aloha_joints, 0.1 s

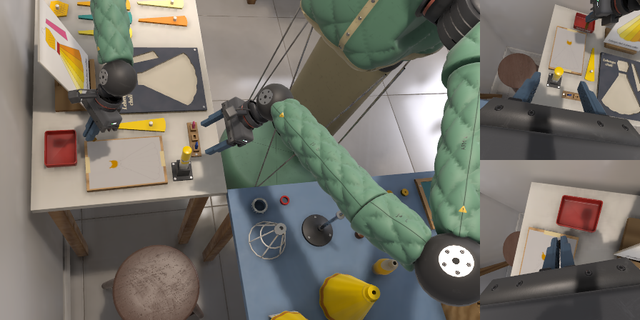R joints 72 46 -102 105 38 -57 -97, 799 -195 111, 50 4 -86, -6 -100 -8, 5. L joints 86 38 -119 135 21 -65 -89, 575 23 226, 57 -31 -76, -48 -88 0, 71. Torso joints 829. Camera 986 332 1171, -41 -20 -89, -76 61 22
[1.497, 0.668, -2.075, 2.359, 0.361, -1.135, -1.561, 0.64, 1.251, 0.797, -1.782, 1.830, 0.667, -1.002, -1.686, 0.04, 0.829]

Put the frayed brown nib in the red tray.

[1.497, 0.668, -2.075, 2.359, 0.360, -1.135, -1.561, 0.64, 1.250, 0.761, -1.761, 1.764, 0.722, -1.086, -1.617, 0.00, 0.829]
